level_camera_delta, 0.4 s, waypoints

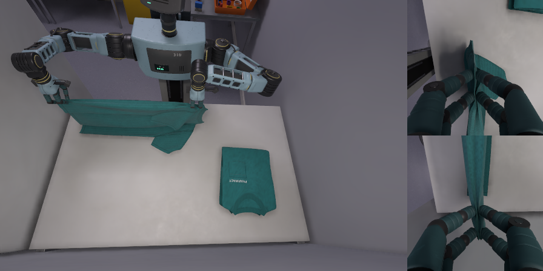R -575 795 537, 0 100 0, 1 0 -100, 1, tips 18 -5 131, 19 12 132, -19 14 131, -19 -4 131. L 36 795 547, 0 100 0, 2 0 -100, 0, tips 18 7 132, 19 -10 132, -19 -8 132, -19 9 132. Base. Camera 1056, 8 90 43, 100 -9 0

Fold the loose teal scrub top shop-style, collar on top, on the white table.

R500495500500500500499t500529480i500457467m500460472r500537467 L500495500500500500499t500469479i500542466m500541466r500458466 B500500500
